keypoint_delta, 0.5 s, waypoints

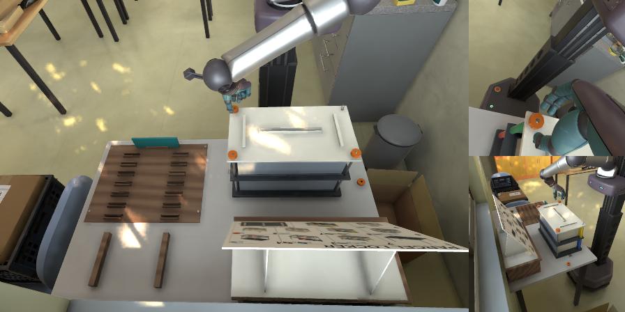R -41 638 658, 0 100 0, 34 0 94, 36, tips 14 21 124, 24 72 125, 7 72 125, -10 41 64, -21 39 59. Base. Camera 917, -5 82 57, 100 6 0

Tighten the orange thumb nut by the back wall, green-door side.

R501487469551501503445500498t500500500i501501500m500500500r500499502l500500500 B500500500
